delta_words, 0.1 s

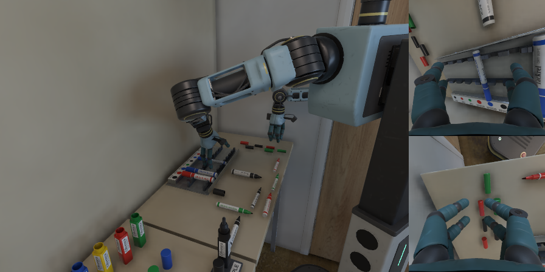R 344 514 1133, 0 100 0, -54 0 -84, 25, tips 19 -21 131, 19 21 131, -19 21 131, -19 -21 131. L 34 508 964, 30 90 32, -61 44 -66, 112, tips 18 66 131, 19 -65 131, -19 -65 131, -19 65 131. Base. Camera 576, -2 40 92, 100 4 0

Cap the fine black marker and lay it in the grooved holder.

R left 4 up 1 away 1 tipaway 0 close 2t500501500i500497500m500498500r500503499 L right 2 near 4 cw 1 tipleft 1 close 11t500490500i500509500m500510500r500490500 B500500500
